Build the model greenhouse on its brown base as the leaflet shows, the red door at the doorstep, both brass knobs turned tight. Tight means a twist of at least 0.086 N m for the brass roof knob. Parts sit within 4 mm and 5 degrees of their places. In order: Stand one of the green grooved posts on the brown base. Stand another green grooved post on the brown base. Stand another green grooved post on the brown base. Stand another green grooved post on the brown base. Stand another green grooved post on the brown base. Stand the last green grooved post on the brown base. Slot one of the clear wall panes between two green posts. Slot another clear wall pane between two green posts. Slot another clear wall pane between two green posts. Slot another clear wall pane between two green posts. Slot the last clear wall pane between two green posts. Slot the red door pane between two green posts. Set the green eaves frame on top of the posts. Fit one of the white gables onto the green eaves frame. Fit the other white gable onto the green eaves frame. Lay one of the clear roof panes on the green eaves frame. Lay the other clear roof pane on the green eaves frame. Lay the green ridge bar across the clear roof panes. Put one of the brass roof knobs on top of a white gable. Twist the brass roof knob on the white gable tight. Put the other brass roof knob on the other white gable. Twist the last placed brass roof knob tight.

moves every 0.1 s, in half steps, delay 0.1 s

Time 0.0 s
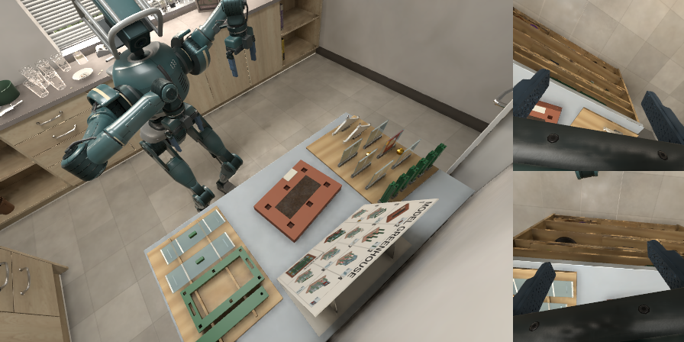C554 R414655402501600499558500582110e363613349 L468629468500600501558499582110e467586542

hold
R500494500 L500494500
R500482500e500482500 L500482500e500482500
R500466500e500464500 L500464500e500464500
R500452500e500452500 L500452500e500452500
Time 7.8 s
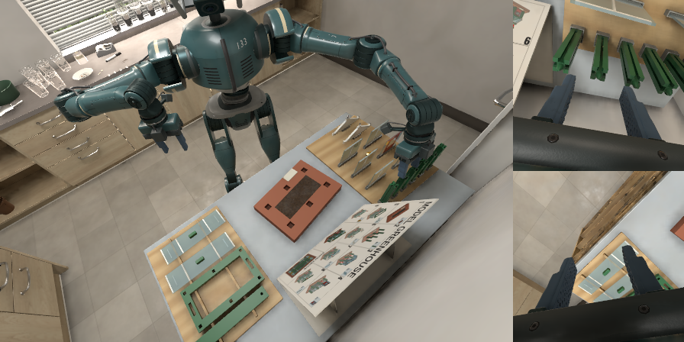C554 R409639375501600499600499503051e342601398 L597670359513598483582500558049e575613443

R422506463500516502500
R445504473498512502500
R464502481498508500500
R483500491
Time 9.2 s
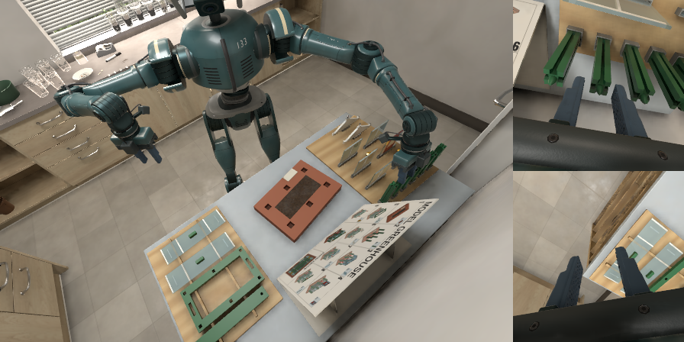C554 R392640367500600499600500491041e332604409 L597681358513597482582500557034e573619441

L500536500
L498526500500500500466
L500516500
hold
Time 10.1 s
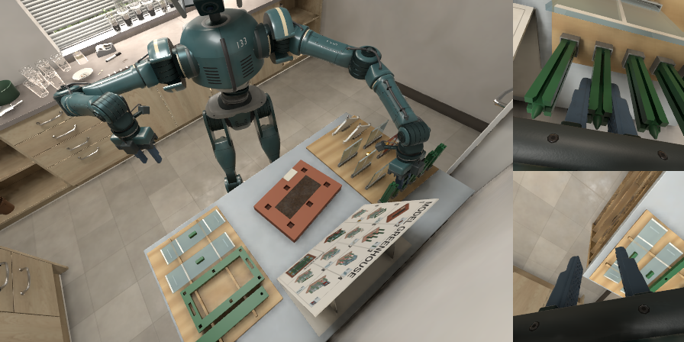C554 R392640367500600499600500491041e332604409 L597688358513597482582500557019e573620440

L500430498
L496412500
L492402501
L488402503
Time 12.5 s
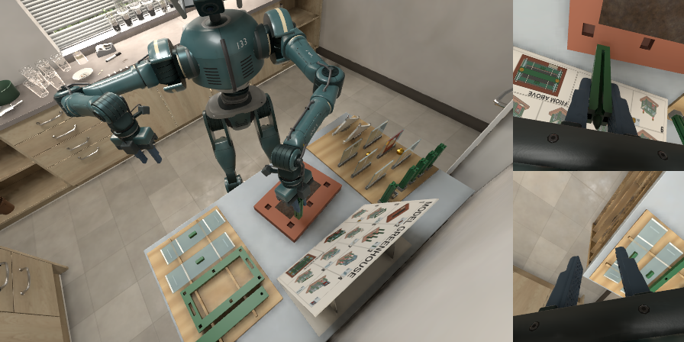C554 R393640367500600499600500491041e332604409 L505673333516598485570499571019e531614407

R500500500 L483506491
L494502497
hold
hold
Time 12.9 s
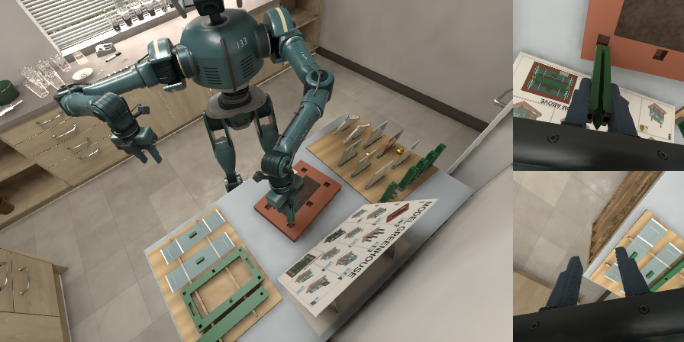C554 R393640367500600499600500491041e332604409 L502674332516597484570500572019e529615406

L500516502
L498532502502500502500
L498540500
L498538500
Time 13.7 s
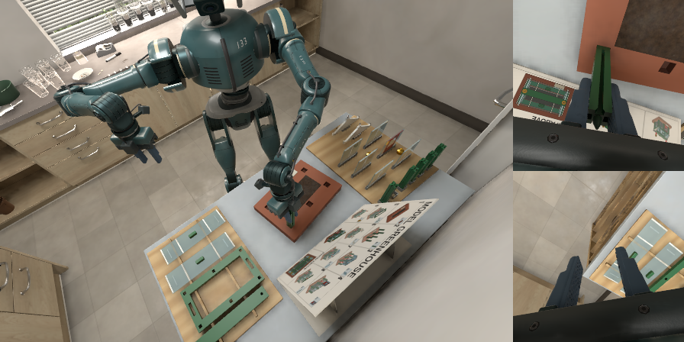C554 R393640367500600499600500491041e332604409 L502685332515598485570500572019e527621406

L500514500
hold
hold
L500502500500500500514
hold
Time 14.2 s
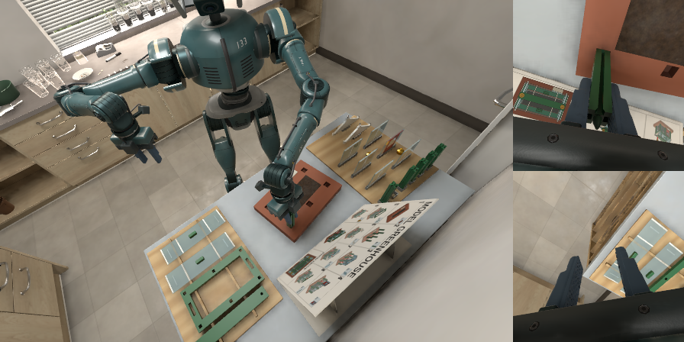C554 R392640367500600499600500491041e332604409 L502687332515598485570500572019e527622406

hold
hold
L500488500
L500470500
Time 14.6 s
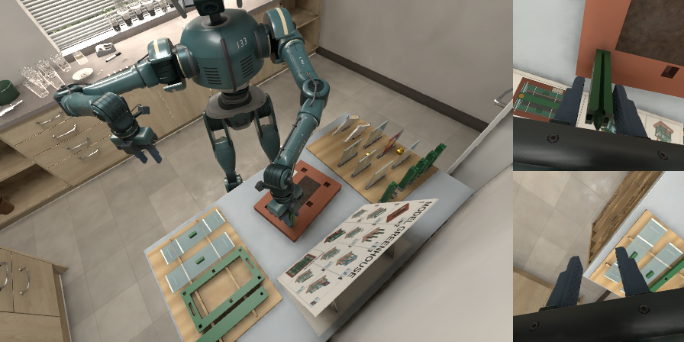C554 R392640367500600499600500491041e332604409 L501687332515598485570500572033e527622406

L500448500
L500434500e508462495
L504434502
L514444505
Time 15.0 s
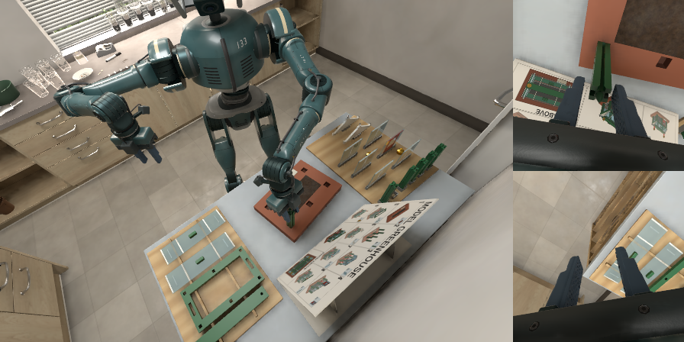C554 R393640367500600499600500491041e332604409 L501678332515598485570500571033e528617406

L535460513
L564472520500504500500
L591480528
L603486531500506500500e584492541
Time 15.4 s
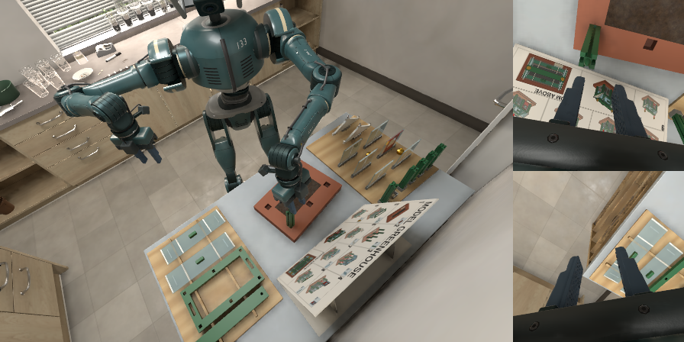C554 R392640367500600499600500491041e332604409 L509668334516598484571500571033e537612409

L610492534500506500500e585492549
L612496536500506500500e579490551
L618496539502506500500
L620496537500506500500
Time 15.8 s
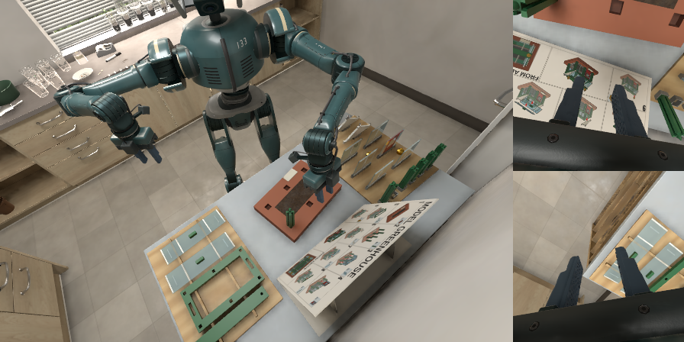C554 R392640367500600499600500491041e332604409 L531666341515598484573500568033e554611419

L618498537500506500500
L618498537500506500500
L618498537500506500500
L618498537500506500500e539496551
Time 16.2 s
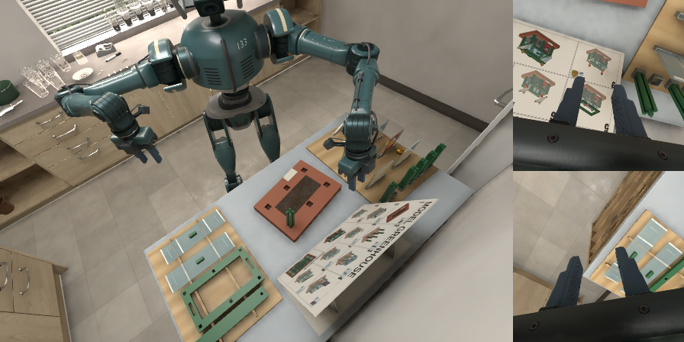C554 R393640367500600499600500491041e332604409 L559665350514598483577500564033e570611434

L620498537500506500500e535490549
Re502494500 L618498537500506498500
L614504538500506498500
L608504534500506500500
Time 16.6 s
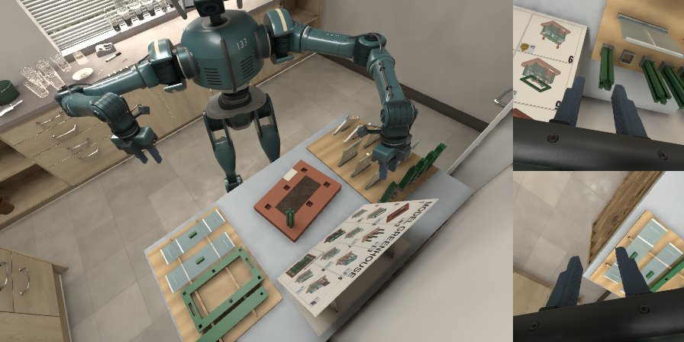C554 R393640367500600499600500491041e332603409 L584665358514597482580500560033e576610444

L601514533500504500500
L589520528500504500500
L564526520
L539528512
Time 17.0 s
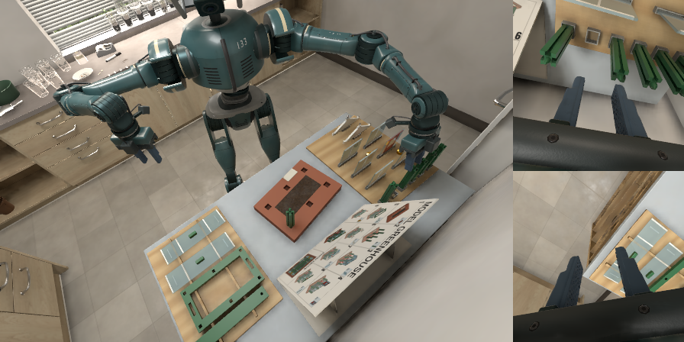C554 R393640367500600499600500491041e332603409 L604668364512598482582500558033e577612447

L519522506
hold
hold
hold
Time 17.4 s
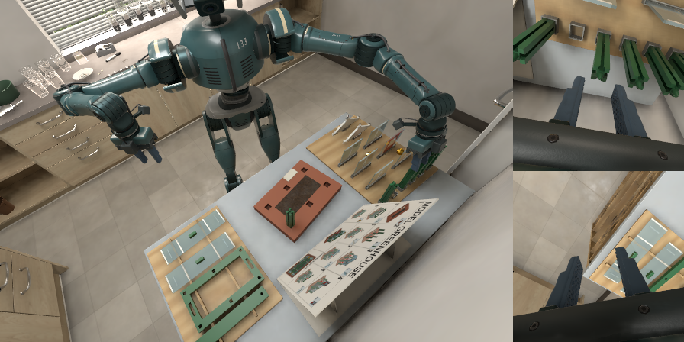C554 R392640367500600499600500491041e332603409 L608672365513598482582500557033e577614447

hold
L500514498
L500528498
L500542500500502498500
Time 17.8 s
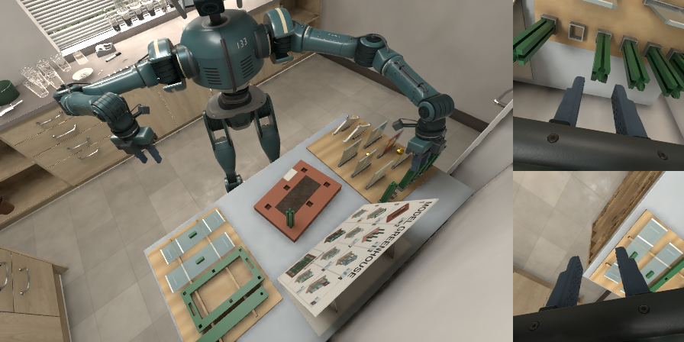C554 R392640367500600499600500491041e332603409 L608675365513598482582500558033e577615446

L500548500
L498550500
L498546500
L500536500
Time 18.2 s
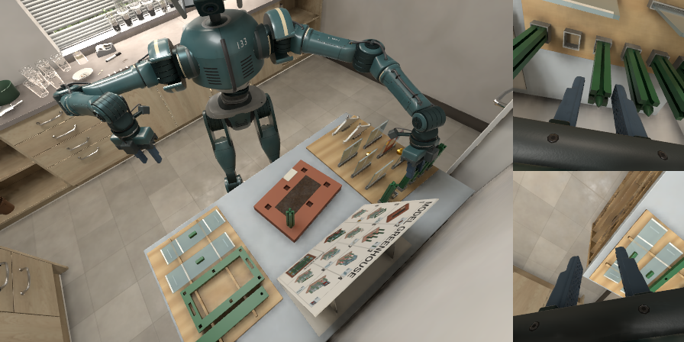C554 R393640367500600499600500491041e332603409 L607683365513597482582499557033e576618446

L502524500500500500466
L500514500
L498508500
hold
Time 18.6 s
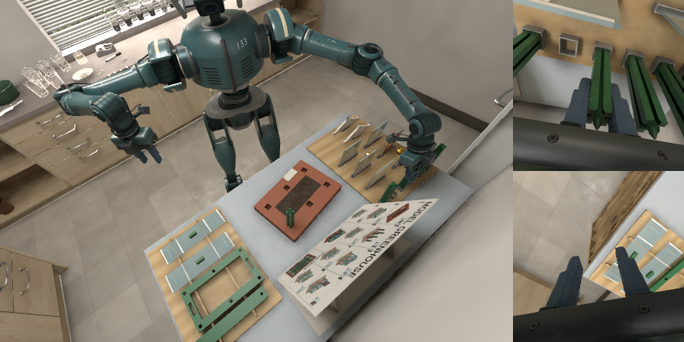C554 R393640367500600499600500491041e332603409 L607688365513597482582499557020e576621445

L500502500
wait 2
L500482500
L500460500
L498430500
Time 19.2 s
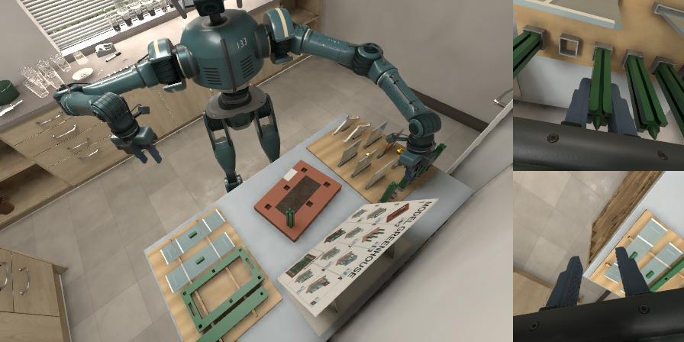C554 R393640367500600499600500491041e332603409 L607687365513597482582499557019e576620445

L496412500e509458509
L494402501
L488400499
L478402496500498500500
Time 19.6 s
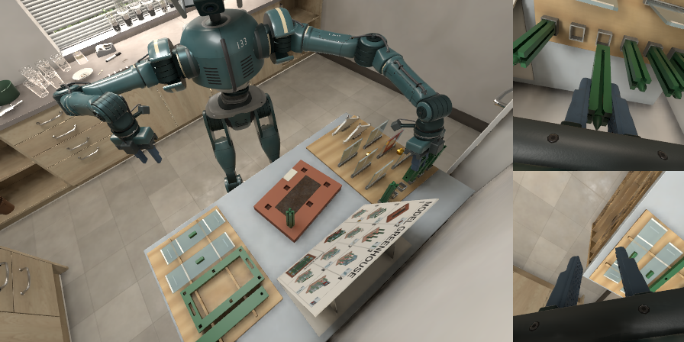C554 R393640367500600499600500491041e332603409 L607668365514597482582499557019e578611448

L465406493
L445428491500496500500
L429458488500494500500
L410496484500494500500e497492494
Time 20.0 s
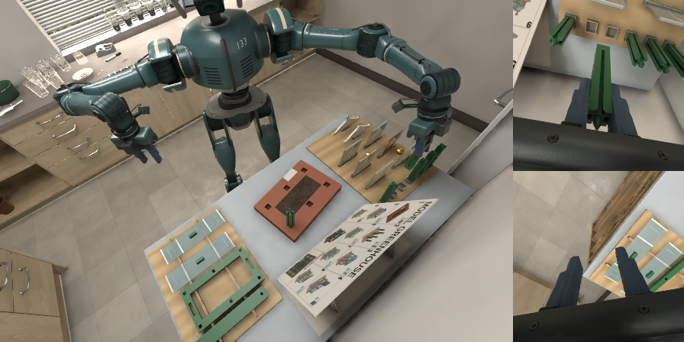C554 R392640367500600499600500491041e332603409 L598651364514597482581499559019e578606447

Re500502500 L394522482500494500500e495500488
L384538482502494502500e490510483
L384542480500492502500e485514471
L382540481500492500500
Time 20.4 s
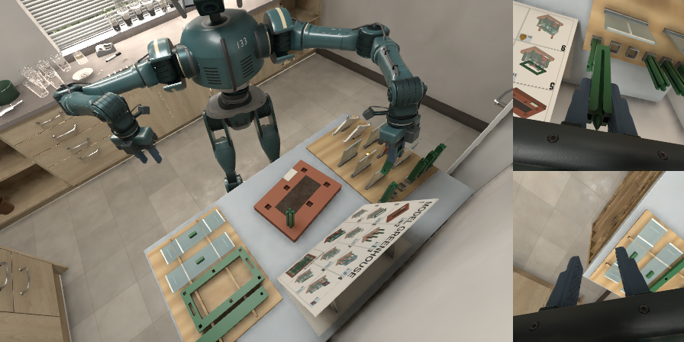C554 R392640367500600499600500491041e332604409 L575655360515597483578499562019e576607444

L382542481500492500500
L384540480500492502500
L384540480500492502500
L382540481500494500500e457514446
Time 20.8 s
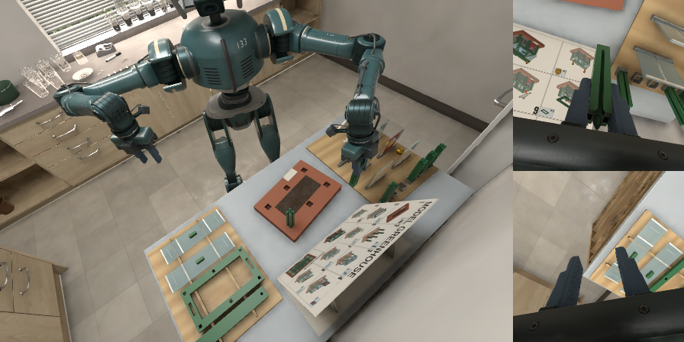C554 R392640367500600499600500491041e332604409 L551664356516597483574500567019e569611434

L384540482500494500500e451512442
L398534483500494500500e453514452
L417530488500494500500e456516458
L439520489e465510469
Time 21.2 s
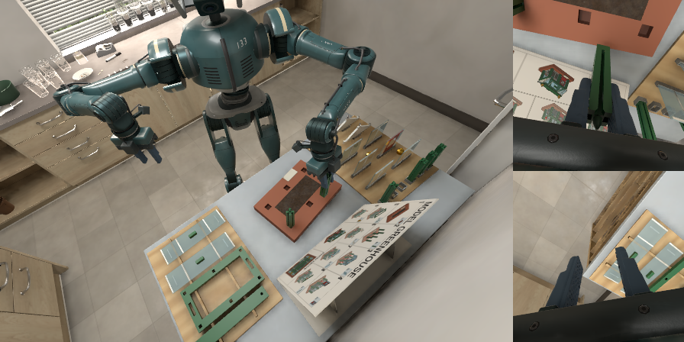C554 R392640367500600499600500491041e332603409 L530671353517597484571499570019e562613425

L459514494498498500500e478506482
L480506496
hold
hold
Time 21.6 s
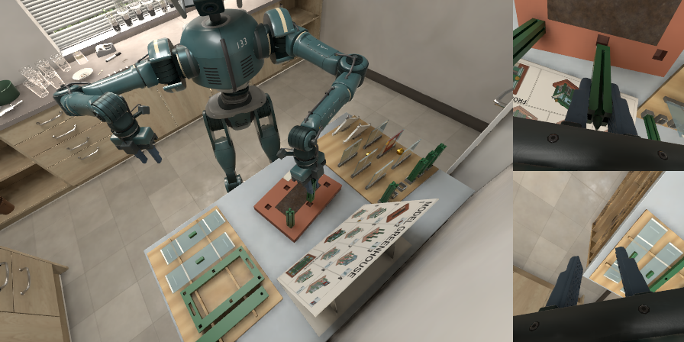C554 R393640367500600499600500491041e332603409 L520674352517597484570500571019e556615420

hold
hold
L500514502502500502500
L500530502
L500540502
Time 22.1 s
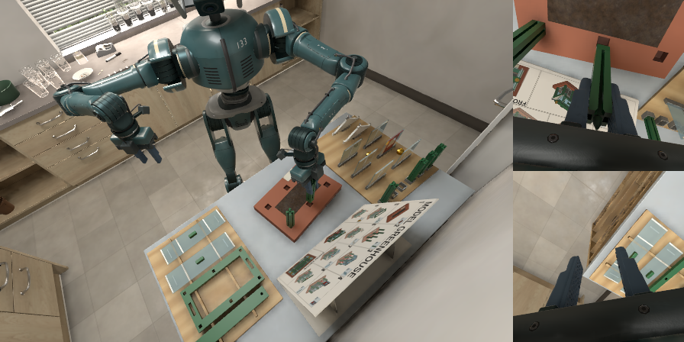C554 R392640367500600499600500491041e332603409 L520676352516597484570500571019e556615421

L500540500
L500534500
L500528500
L500524500
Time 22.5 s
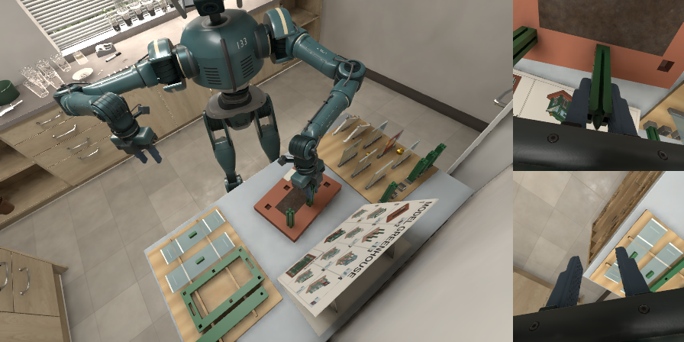C554 R392640367500600499600500491041e332603409 L521683352516597484570500572019e556619421

L500522500
L500512500
hold
hold
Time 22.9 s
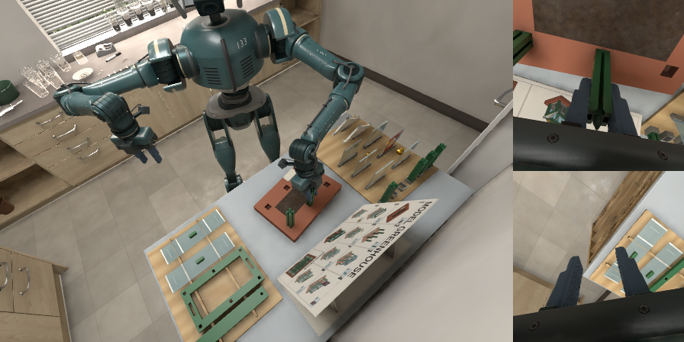C554 R392640367500600499600500491041e332603409 L521687352516597484570500571019e555621421

L500500500500500500514
hold
hold
hold
L500490500
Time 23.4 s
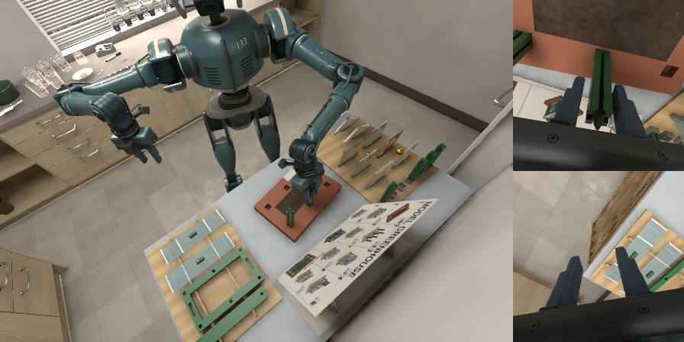C554 R392640367500600499600500491041e332603409 L521687352516597484570500571033e555621421

L500472500
L500450500
L500434502e506466499
L504432502e508460501
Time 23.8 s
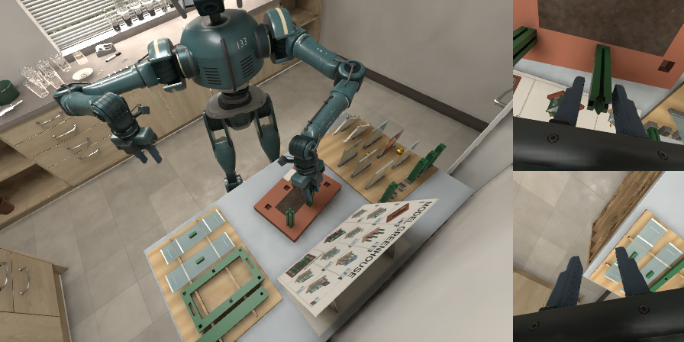C554 R393640367500600499600500491041e332603409 L521680352516597484570500571033e556617421

L514446503
L539462509500502500500
L568472514500504500500
L594480520500506500500
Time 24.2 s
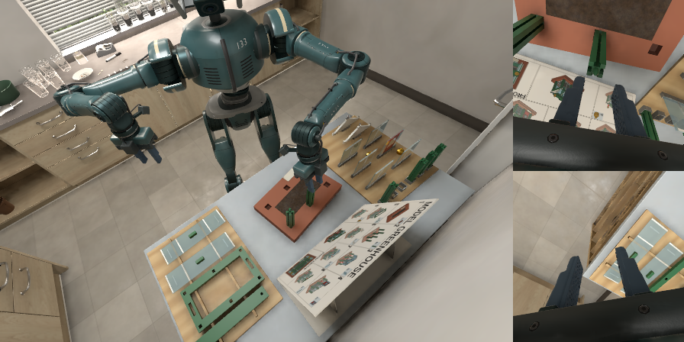C554 R392640367500600499600500491041e332604409 L526669353516597484571500571033e562612425

L606486522500506500500
L613490524500506500500
L617494526500506500500e546494562
L621496527500506500500e539490557
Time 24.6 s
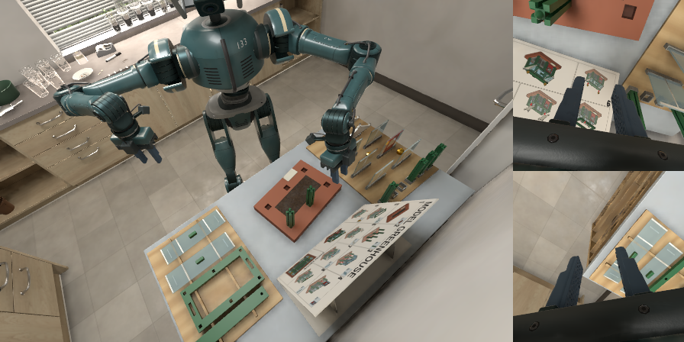C554 R392640367500600499600500491041e332603409 L549666358515597483574500568033e572611437

L621496527500506500500
L625496527500508500500
L621498527500508500500
L623498527500506500500
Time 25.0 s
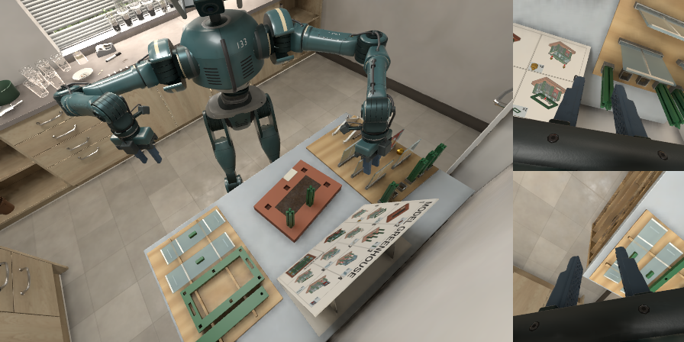C554 R392640367500600499600500491041e332604409 L571666363514597483577500564033e577611446

L619498525500506500500
L617502524500506500500e508496517
L615506526500506498500e505494510
L606512522500506498500
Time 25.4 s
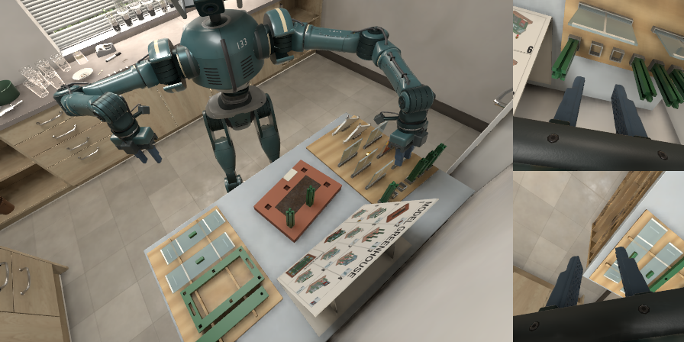C554 R392640367500600499600500491041e332604409 L596665368513598482580500561033e580611452

L590520520500506500500
L566526514500504500500
L539526509
L518520502500502498500
